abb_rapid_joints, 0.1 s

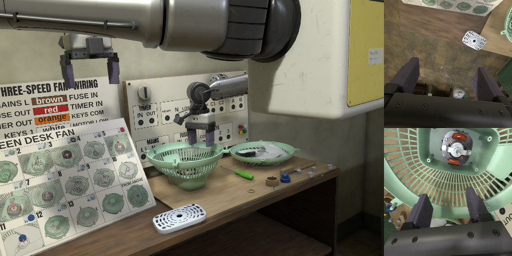R joints 71 28 -88 91 -107 83 -43, 538 -107 154, 0 0 -100, 96 29 0, 61. L joints 103 66 -90 123 101 -97 58, 416 306 402, 0 0 -100, 0 -100 0, 94. Torso joints 430. Base. Camera -314 591 431, 77 -60 -20, -62 -78 -6
T_ROB_R: MoveAbsJ [70.8,27.8,-88.1,90.5,-107.2,83.1,-43.3], vmax, fine, tool0;
T_ROB_R: g_MoveTo 60.9;
T_ROB_L: MoveAbsJ [103.0,65.6,-89.9,122.8,101.1,-97.1,57.9], vmax, fine, tool0;
T_ROB_L: g_MoveTo 94.0;
Set_torso [430.1];
Set_base [0.0,0.0,0.0];

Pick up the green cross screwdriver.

T_ROB_R: MoveAbsJ [71.9,33.3,-89.8,94.3,-105.9,81.5,-65.0], vmax, fine, tool0;
T_ROB_R: g_MoveTo 58.5;
Set_base [0.0,0.1,0.0];
